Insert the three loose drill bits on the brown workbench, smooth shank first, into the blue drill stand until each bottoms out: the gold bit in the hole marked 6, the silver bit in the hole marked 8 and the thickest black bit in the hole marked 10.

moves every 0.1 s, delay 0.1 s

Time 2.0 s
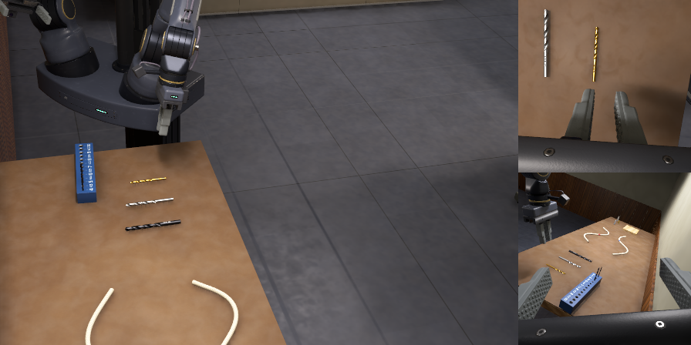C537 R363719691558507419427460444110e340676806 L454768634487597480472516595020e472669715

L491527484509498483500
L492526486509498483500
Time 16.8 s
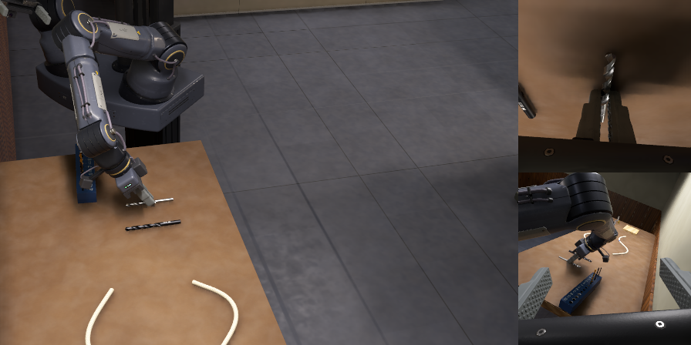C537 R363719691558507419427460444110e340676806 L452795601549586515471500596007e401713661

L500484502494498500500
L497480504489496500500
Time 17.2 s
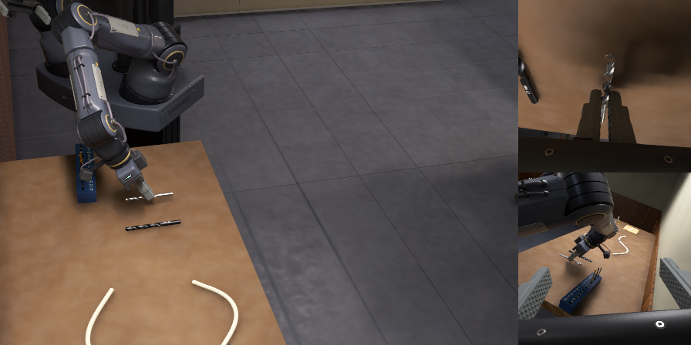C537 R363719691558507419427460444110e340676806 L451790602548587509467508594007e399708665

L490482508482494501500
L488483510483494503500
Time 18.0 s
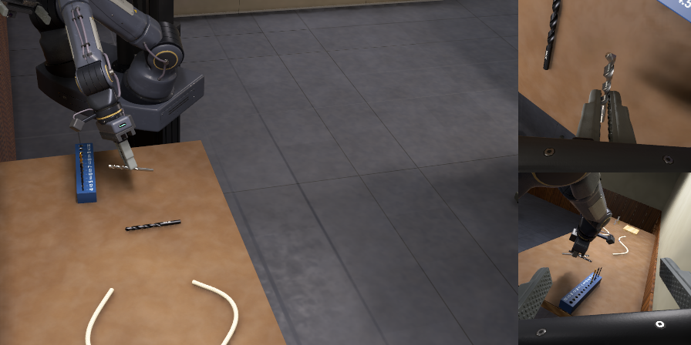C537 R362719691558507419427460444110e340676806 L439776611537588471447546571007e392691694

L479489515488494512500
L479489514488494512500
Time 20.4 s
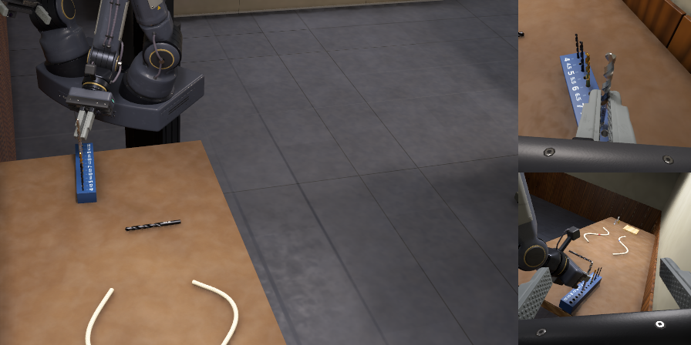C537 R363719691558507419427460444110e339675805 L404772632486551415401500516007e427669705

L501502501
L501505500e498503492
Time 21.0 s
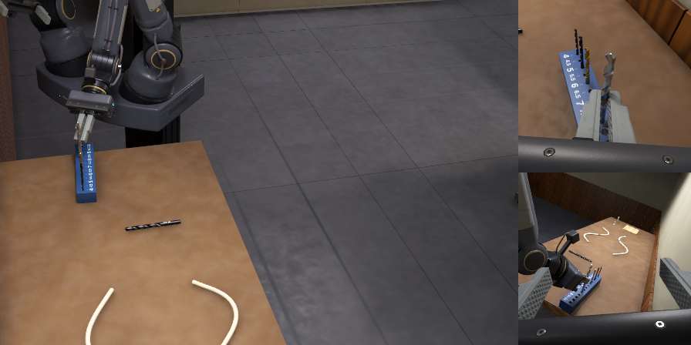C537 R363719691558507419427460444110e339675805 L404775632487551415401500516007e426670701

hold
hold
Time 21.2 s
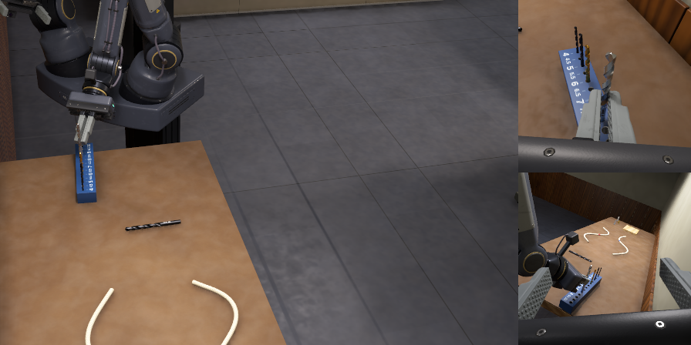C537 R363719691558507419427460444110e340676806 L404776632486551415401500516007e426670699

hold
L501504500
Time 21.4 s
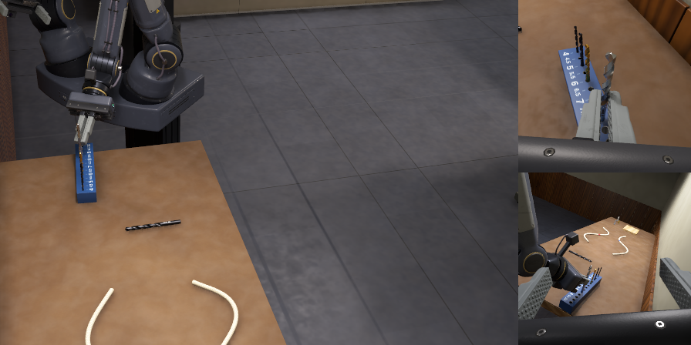C537 R363719691558507419427460444110e340676806 L404776632486551415401500516007e426670699

L501508500e494505488
L500510501e494506485
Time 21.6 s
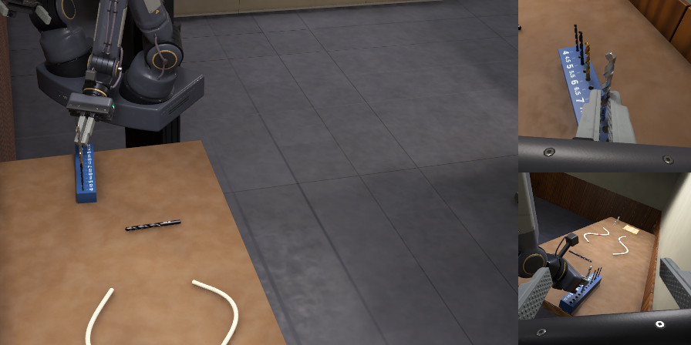C537 R363719691558507419427460444110e340676806 L404777632486551415401500516007e425671699

L500510501e494507486
L501508500e496506489
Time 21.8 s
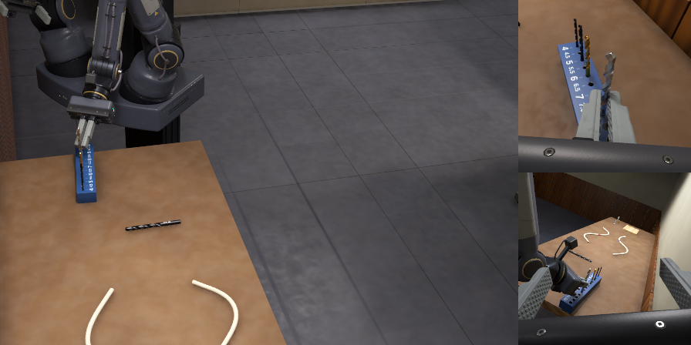C537 R363719691558507419427460444110e340675806 L404779632487551415401500516007e424672695

L501505500e498504491
Le499502494
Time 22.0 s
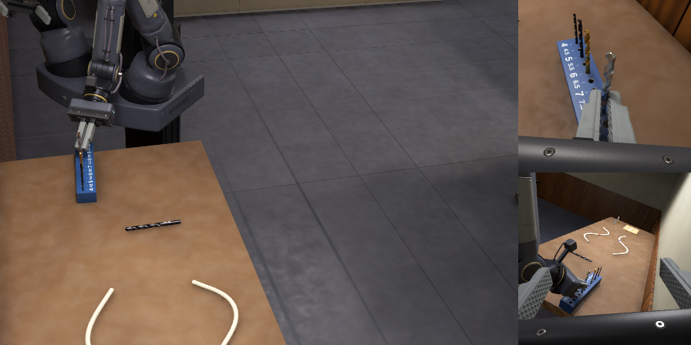C537 R363719691558507419427460444110e340676806 L404781632486551415401500516007e423674693

hold
hold
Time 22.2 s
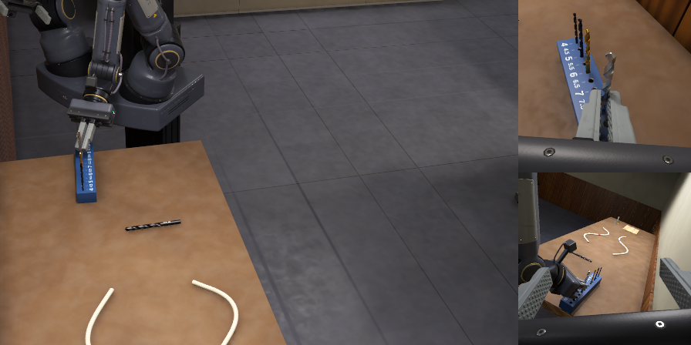C537 R363719691558507419427460444110e339675805 L404781632486551415401500516007e423674691

hold
L500501500500500500517
hold
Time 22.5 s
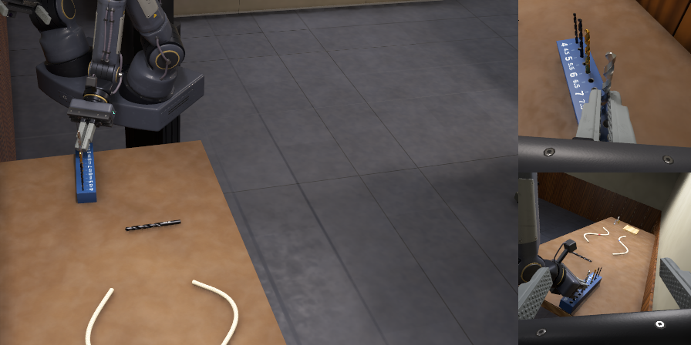C537 R363719691558507419427460444110e339675805 L404781632486551415401500516007e423674691

hold
hold
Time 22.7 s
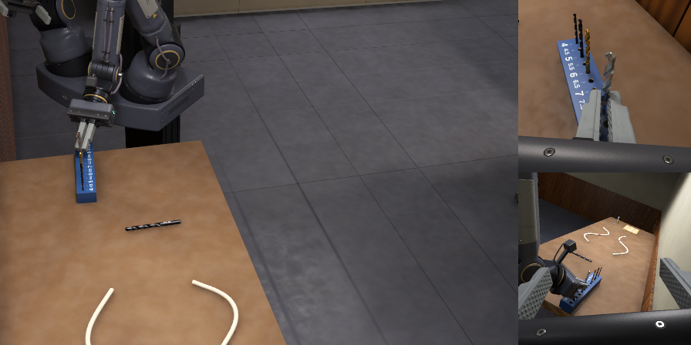C537 R363719691558507419427460444110e339675805 L404781632487551415401500516011e422674691

hold
L501500501
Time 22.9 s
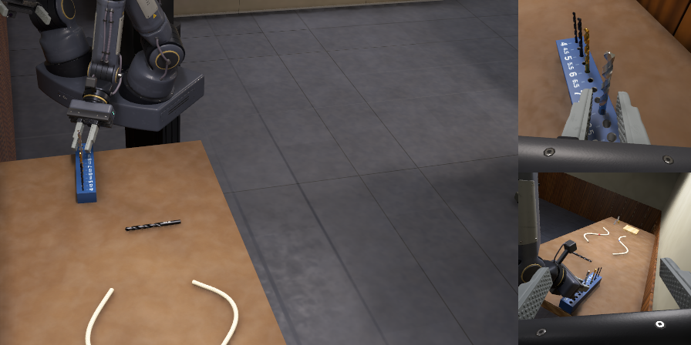C537 R362719691558507419427460444110e339675805 L404781632486551415401500516024e422674691

hold
hold
hold
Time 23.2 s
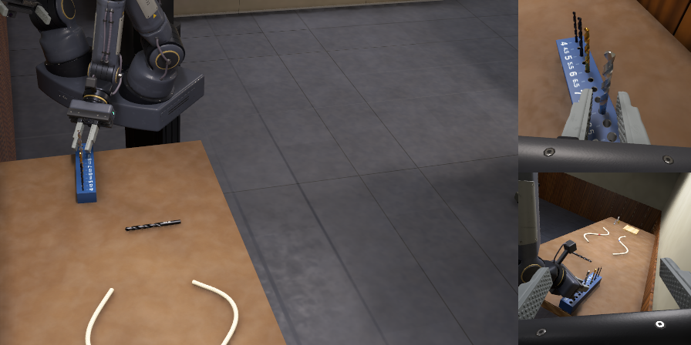C537 R363719691558507419427460444110e339675805 L404781632486551415401500516024e422674691

L502497509502501498500e511495505
L504494516503501495500e520491510
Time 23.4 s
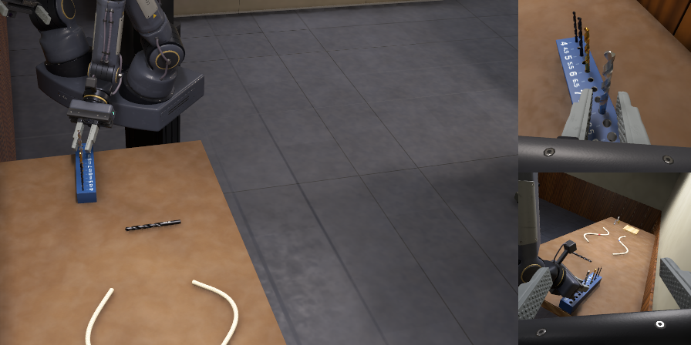C537 R362719691558507419427460444110e339675805 L404781633487551415401501516024e422674691

L507493514505501490500e522489516
L509494510508502486500
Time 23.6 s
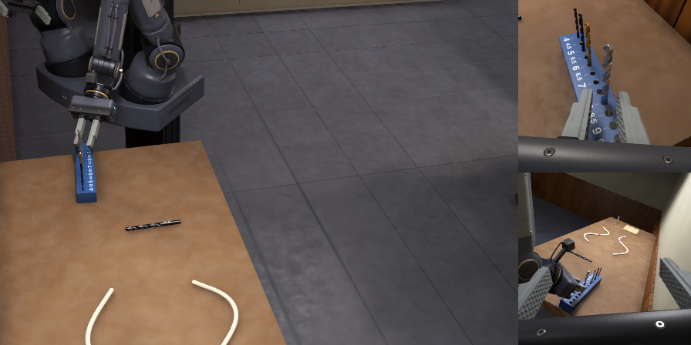C537 R363719691558507419427460444110e339675805 L405780636488554417402505517024e426672693

L511495507510503485500
L512496503510503485500
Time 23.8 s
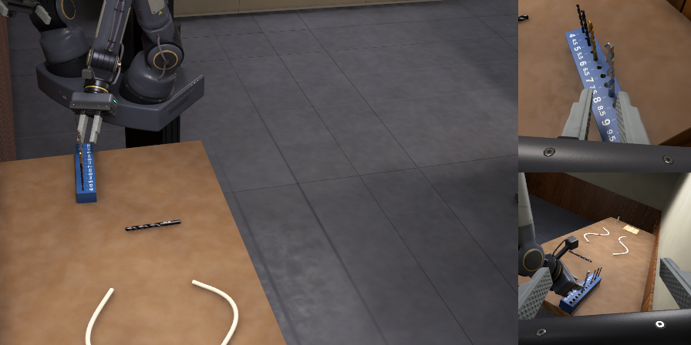C537 R363719691558507419427460444110e340676806 L407779638494561421403515520024e431670698

L514497497510504484500
L517498491511504485500
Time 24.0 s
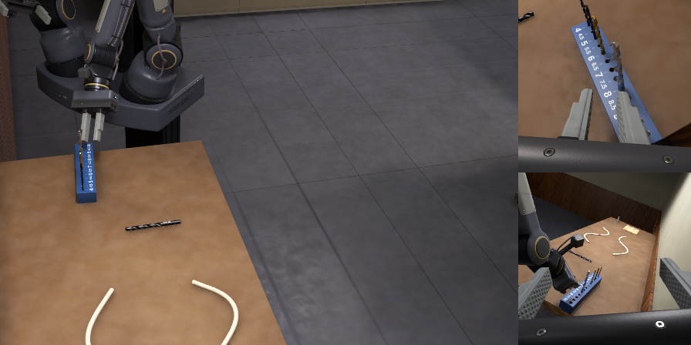C537 R363719691558507419427460444110e339676805 L410778638499567426406525524024e436668701

L519499486511505486500
L522500481512505486500
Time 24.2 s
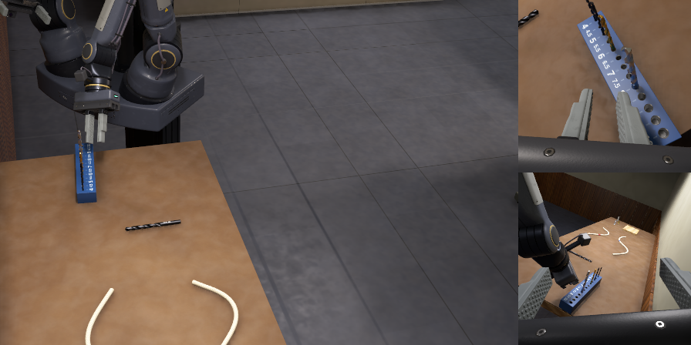C537 R363719691558507419427460444110e339676806 L413778636505573432410533529024e439667703

L524501477512506486500
L524501474512506486500
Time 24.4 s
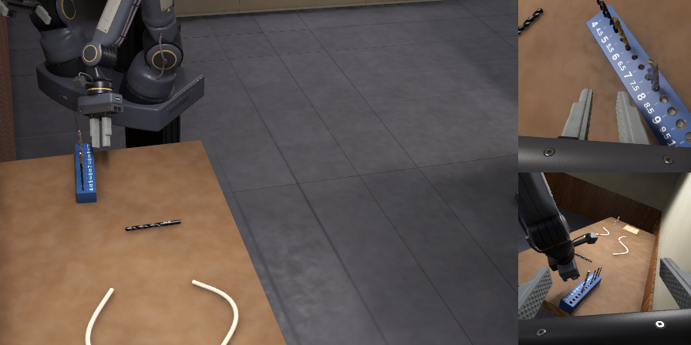C537 R363719691558507419427460444110e340676806 L418778631510578438415539535024e441667702

L525501472513506486500
L525502472513507487500
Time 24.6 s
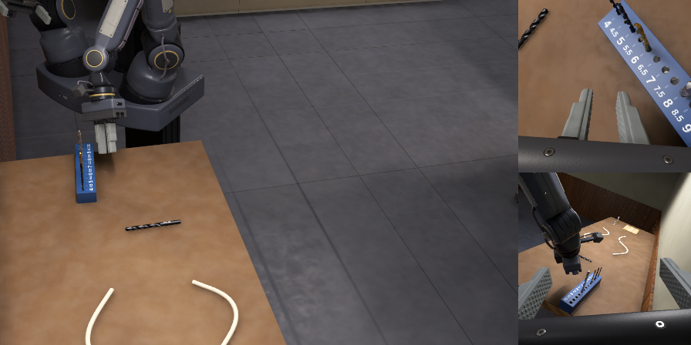C537 R363719691558507419427460444110e340676806 L423778625516582445421544543024e441668698

L525503472513507488500
L525503471513507488500
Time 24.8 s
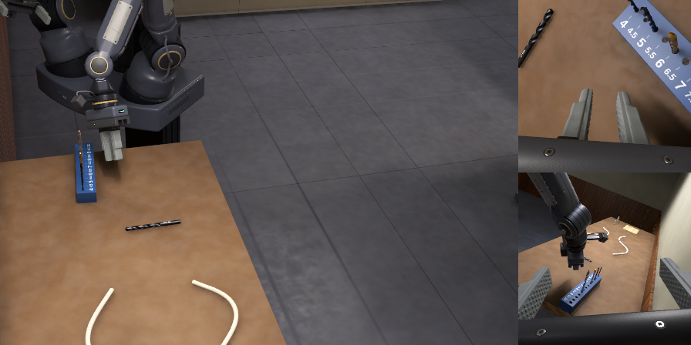C537 R363719691558507419427460444110e340676806 L429779618521585452427547551024e442670693

L525503470513507487500
L525504469513507487500
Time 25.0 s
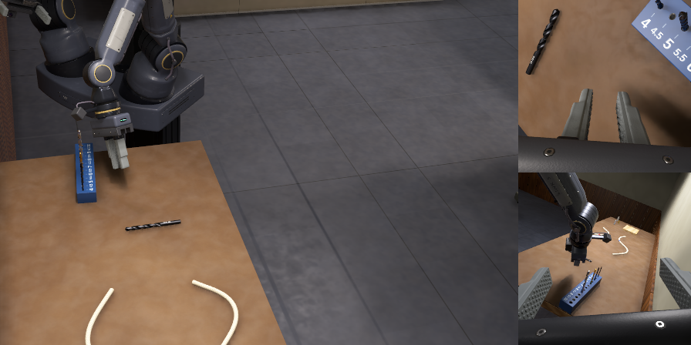C537 R363719691558507419427460444110e340676806 L434780612527587460434547559024e442672687

L524504469514507488500
L524504468514506489500
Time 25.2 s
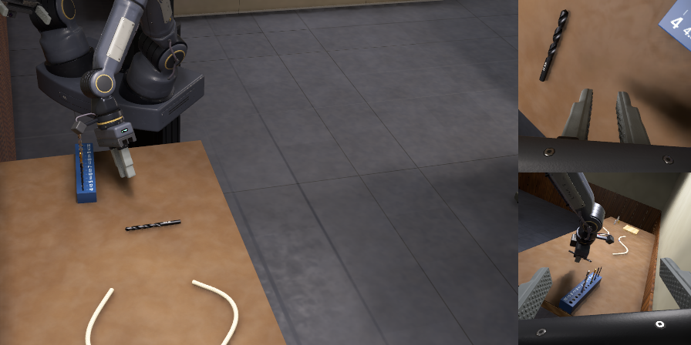C537 R363719691558507419427460444110e340676806 L439781605534588467442547567024e441676680

L523504469515506490500
L521505471515506492500
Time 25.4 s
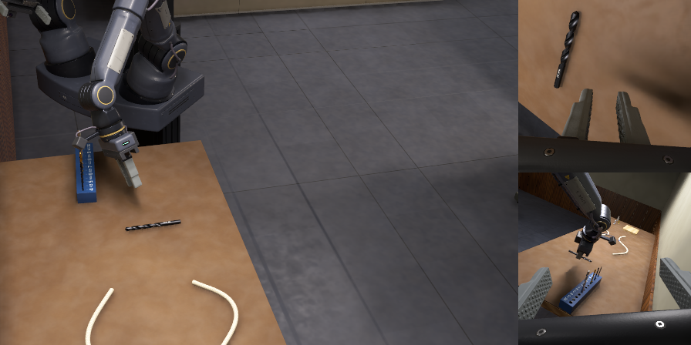C537 R363719691558507419427460444110e340676806 L444782597540588476449543574024e440681673

L519506474516506494500
L518507475517506495500
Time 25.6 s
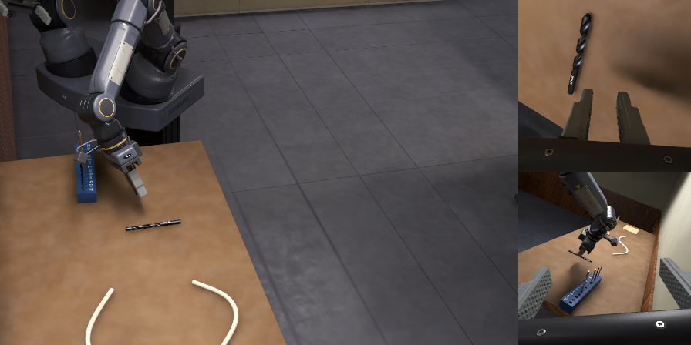C537 R363719691558507419427460444110e340676806 L449783591544589485455536581024e440687665

L514508479517506497500
L512509482517506497500e505539470
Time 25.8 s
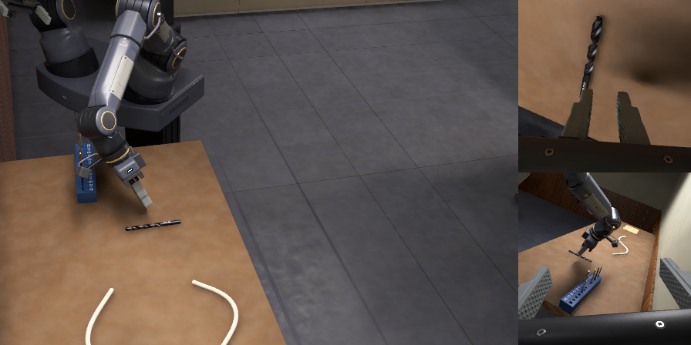C537 R363719691558507419427460444110e340676806 L452785586546588495459526587024e440694658

L511509485517507497500e508542472
L509509488516506498500e504543477
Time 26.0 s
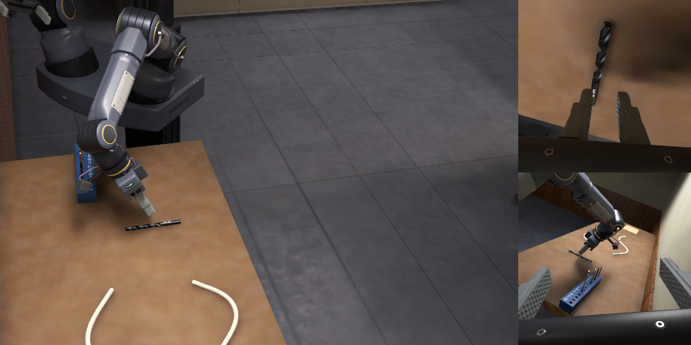C537 R363719691558507419427460444110e340675806 L455787582548587504464515592024e441703651

L506510494512505499500
L502510499507503499500
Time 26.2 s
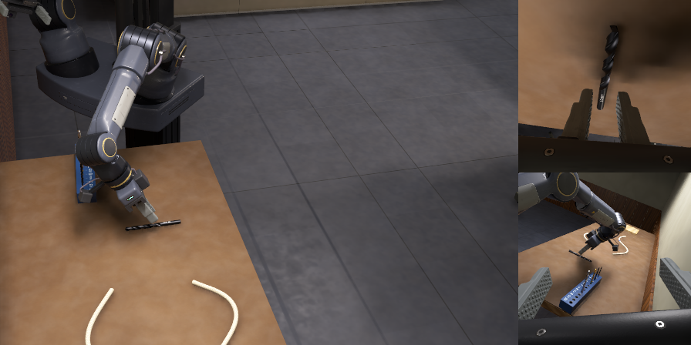C537 R363719691558507419427460444110e340676806 L456789579550586513468504595024e442712646

L500506501
hold
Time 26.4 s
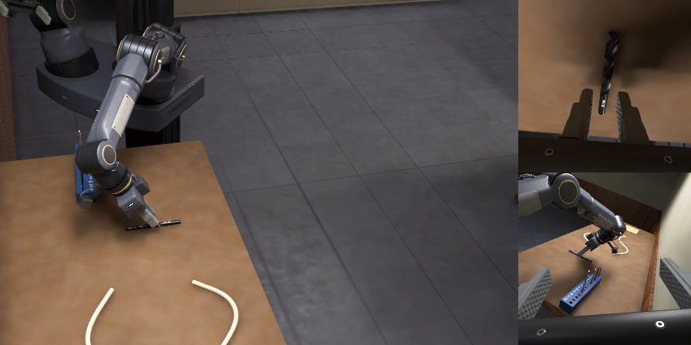C537 R363719691558507419427460444110e340676806 L457792579550585516470500595024e441717644

L500499500500500500500
hold
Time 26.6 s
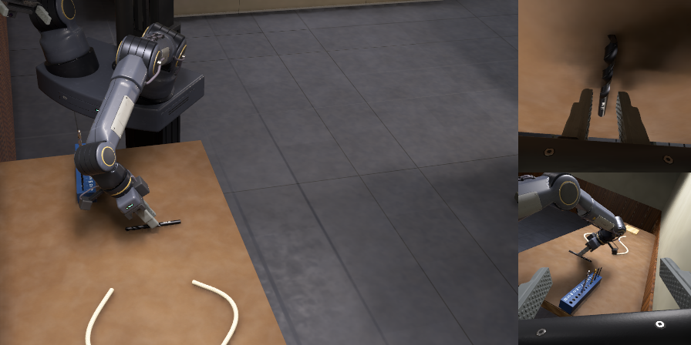C537 R363719691558507419427460444110e340676806 L457792579550585516470500595024e441718643

L500499501
hold
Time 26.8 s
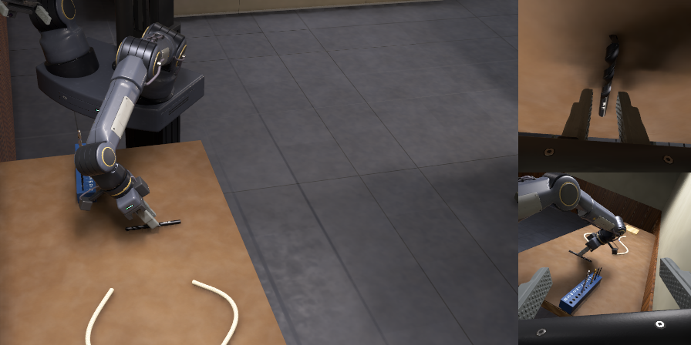C537 R363719691558507419427460444110e340676806 L457792579550585516470500595024e441718643

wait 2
L500498501
hold
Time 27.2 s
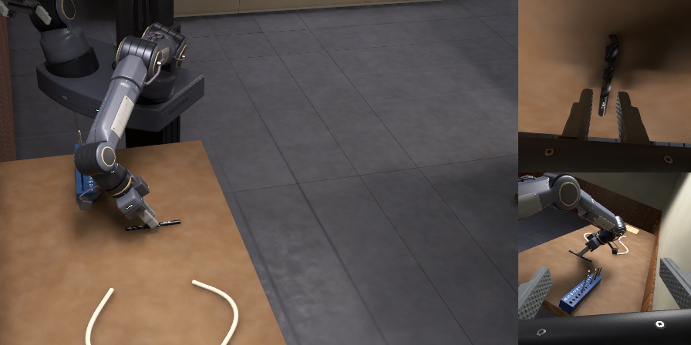C537 R363719691558507419427460444110e340676806 L456792579550585516470500595024e441718643

hold
hold
L499504501
